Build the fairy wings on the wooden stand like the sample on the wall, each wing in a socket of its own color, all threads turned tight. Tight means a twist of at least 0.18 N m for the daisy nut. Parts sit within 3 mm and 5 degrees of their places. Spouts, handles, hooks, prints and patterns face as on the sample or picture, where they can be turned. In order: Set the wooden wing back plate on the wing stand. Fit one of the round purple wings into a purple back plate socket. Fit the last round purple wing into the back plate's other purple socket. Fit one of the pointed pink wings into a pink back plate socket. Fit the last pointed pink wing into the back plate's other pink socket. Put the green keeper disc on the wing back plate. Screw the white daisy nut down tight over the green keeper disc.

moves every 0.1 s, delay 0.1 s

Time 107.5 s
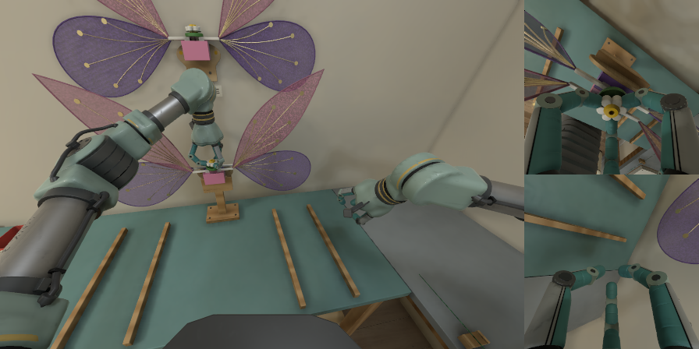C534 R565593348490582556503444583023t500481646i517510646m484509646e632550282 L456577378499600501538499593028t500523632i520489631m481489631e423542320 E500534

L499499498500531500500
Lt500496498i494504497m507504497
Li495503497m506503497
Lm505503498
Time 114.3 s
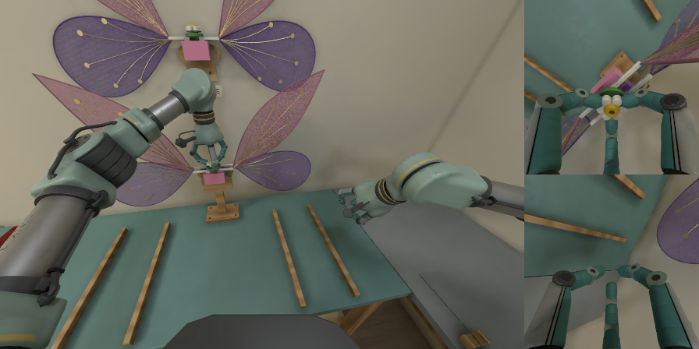C534 R565593348490582556503444583023t500481646i517510646m484509646e632550282 L456577378499600501404499529028t500522632i519489631m481489631e423541320 E500534

L499499498500576501500i493503496e503502501
L498499498500576501500e503502501
L498499498500577501500e503502501
L498499498500577501500e503503501
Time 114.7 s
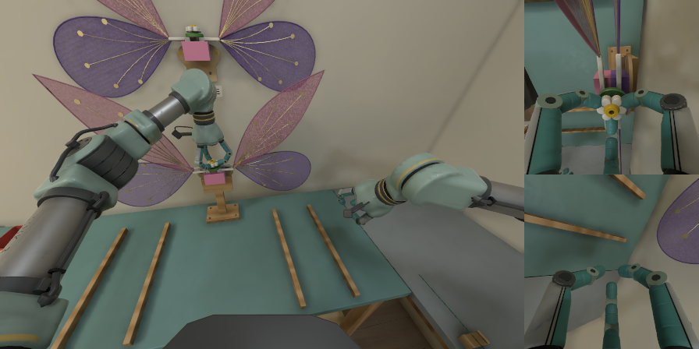C534 R565594348490582556503444583023t500481646i517510646m484509646e632550282 L456577378499600501447499585028t500522632i519489631m481489631e423542320 E500534

L498499498500577501500e503503501
L498499498500576501500e504503502
L498499499500576501500e503501501
L498499499500572501500i493504496m509504495e504501501
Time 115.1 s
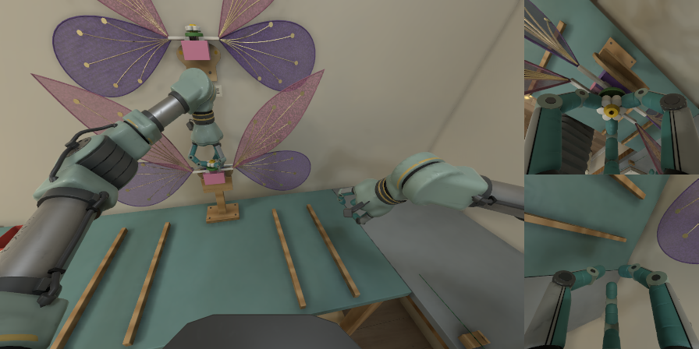C534 R565593348490582556503444583023t500481646i517510646m484509646e632550282 L456577378499600501528499596028t500522631i519489631m481489631e422542320 E500534

L498499499500553500500
L498499498500531500500
hold
Lt500496498i494503497m507504496
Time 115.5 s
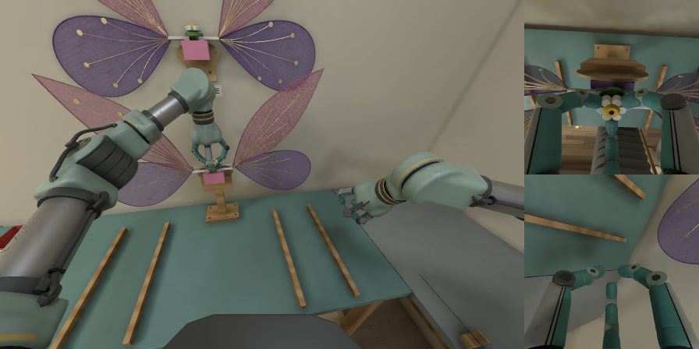C534 R565593348490582556503444583023t500481646i517510646m484509646e632550282 L456577378500600501575499566028t500522631i519489631m481489631e422542320 E500534

Lt500497499i496502498m506503498
L499499499
Lt500496498m506502497
L499499499i494503497m507503496
Li495502498m506503497
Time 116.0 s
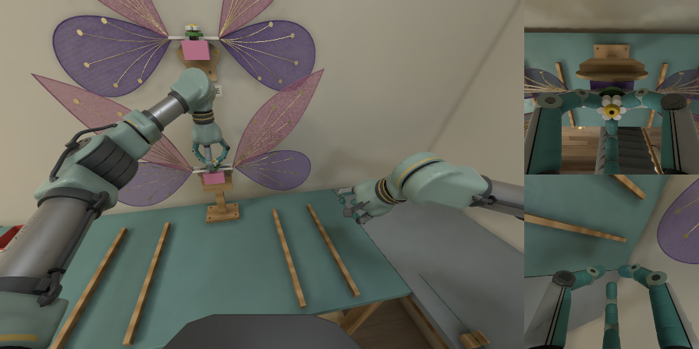C534 R565593348490582556503444583023t500481646i517510646m484509646e632550282 L456577378500600501575499566029t500523632i519489631m481489632e423542320 E500534

hold
Lt500497498i496502498m505502498
L499499498500498500500t500499499i499501499m502501499
L499499498500495500500t500501500i501500500m499500500
L499499498500487500500t500502500i502499500m498499500
L499499498500477500500t500503500i503498500m497498500
